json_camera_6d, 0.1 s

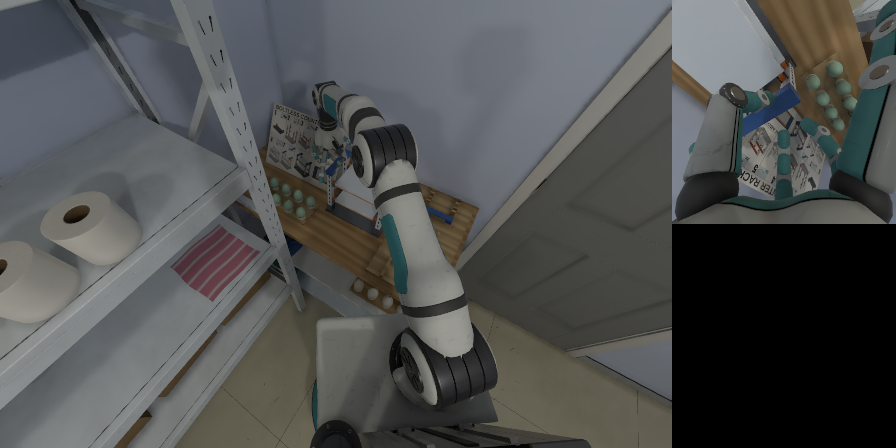R -20 -238 966, 3 56 83, -84 -44 33, 46, tips 0 -31 146, 112 -36 129, 18 25 146, -18 25 147, -112 -36 130. Base. Camera 952, 0 -57 -82
{"arm": {"position": [-0.020, -0.238, 0.966], "rotation": [-0.546, 0.703, -0.456, -0.837, -0.437, 0.329], "gripper": 0.046, "thumb": [0.000, -0.031, 0.146], "index": [0.112, -0.036, 0.129], "middle": [0.018, 0.025, 0.146], "ring": [-0.018, 0.025, 0.147], "little": [-0.112, -0.036, 0.130]}, "base": [0.000, 0.000, 0.000]}

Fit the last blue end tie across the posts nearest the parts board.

{"arm": {"position": [-0.018, -0.239, 0.965], "rotation": [-0.546, 0.703, -0.456, -0.837, -0.437, 0.329], "gripper": 0.046, "thumb": [0.000, -0.031, 0.146], "index": [0.112, -0.036, 0.130], "middle": [0.018, 0.025, 0.146], "ring": [-0.018, 0.025, 0.146], "little": [-0.113, -0.036, 0.129]}, "base": [0.000, 0.000, 0.000]}
